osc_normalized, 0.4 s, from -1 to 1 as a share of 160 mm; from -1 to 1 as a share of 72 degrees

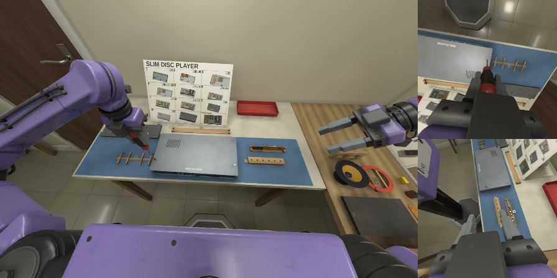R 362 -332 258, 2 71 -71, 100 -3 0, 55. L 375 242 210, 0 0 -100, 4 100 0, 30. Base. Head 2 55. Camera 122 3 590, 57 2 -82, 4 -100 0

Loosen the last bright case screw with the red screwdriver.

[0.000, 0.000, 0.000, 0.000, 0.000, 0.000, -0.17, 0.005, 0.003, -0.042, 0.002, 0.000, -0.018, 1.00, 0.000, 0.000, 0.000, 0.000, 0.000]
